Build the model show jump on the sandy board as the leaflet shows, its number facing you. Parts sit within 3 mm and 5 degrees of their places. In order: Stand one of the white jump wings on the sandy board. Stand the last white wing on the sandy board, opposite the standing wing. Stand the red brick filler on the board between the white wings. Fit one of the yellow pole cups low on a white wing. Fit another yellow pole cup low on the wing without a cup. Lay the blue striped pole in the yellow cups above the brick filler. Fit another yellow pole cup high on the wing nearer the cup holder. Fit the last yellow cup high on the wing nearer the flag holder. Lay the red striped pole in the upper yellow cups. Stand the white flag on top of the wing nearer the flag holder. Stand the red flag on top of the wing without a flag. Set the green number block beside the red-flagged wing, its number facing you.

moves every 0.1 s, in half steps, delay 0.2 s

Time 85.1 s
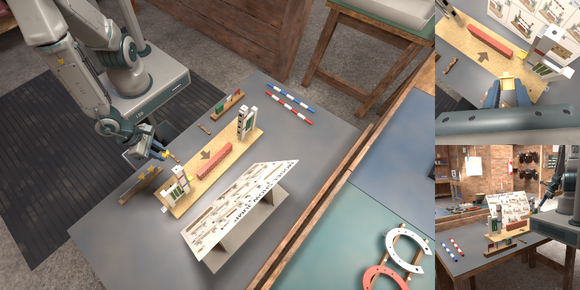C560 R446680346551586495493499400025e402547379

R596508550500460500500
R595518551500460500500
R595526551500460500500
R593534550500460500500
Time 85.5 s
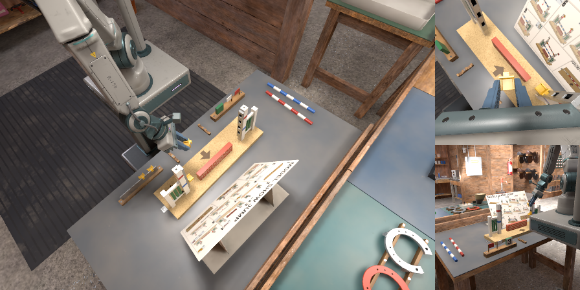C560 R468678356550586512524499403025e412548379

R593542550498462499500e582552456
R590548550498462499500e588560458
R587550548500464500500e595562469
R581550546500468500500
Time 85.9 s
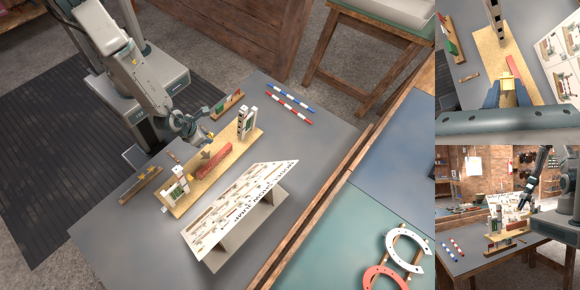C560 R488685367544586525550499414025e426554373

R570546541500474500500
R553538536500480500500
R534528525
R517518517498496499500
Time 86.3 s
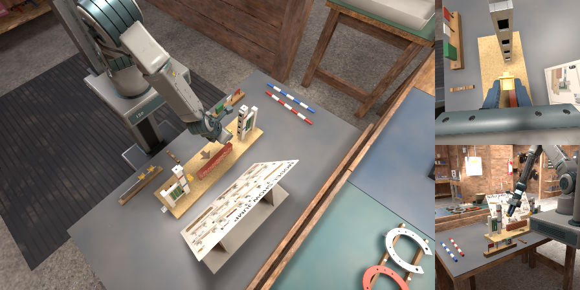C560 R505694376537586535569500428025e442565369

R505508507
hold
hold
R499500502
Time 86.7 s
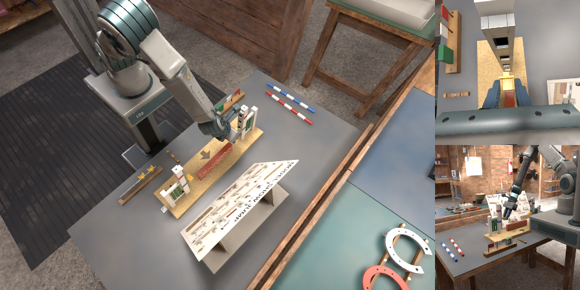C560 R510698379535586536573499431025e448569369

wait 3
R501502506501500498500
R504502508503498500500
R508502512
R511502514
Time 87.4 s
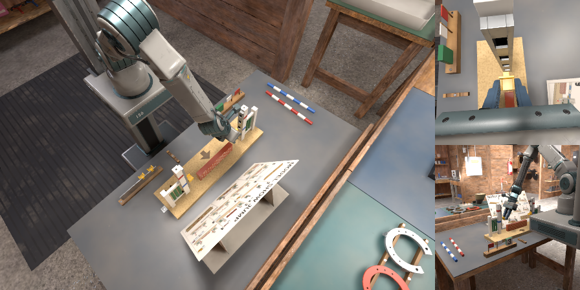C560 R510698379535586536573499431025e448569368

R510502516501500498500
R510502513
R505504509
R504506508
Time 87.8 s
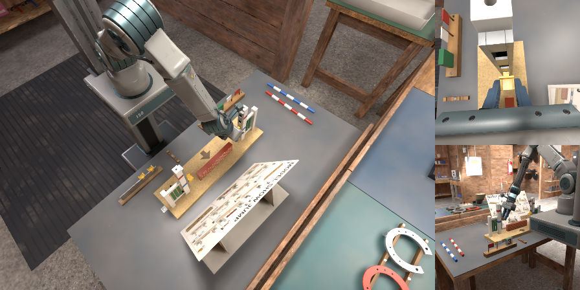C560 R512698381535586537573500432025e450569369

R501512506
R497514503
R497516503
R499512502
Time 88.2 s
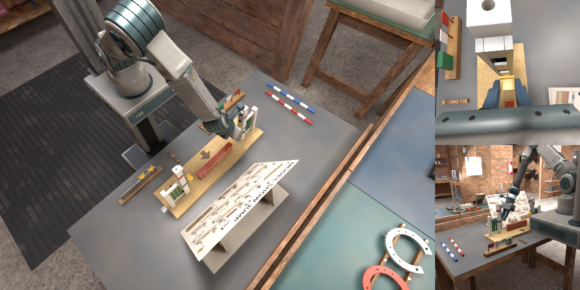C560 R514699383535586538573500432025e451570369

hold
hold
R497502503500500500500
hold
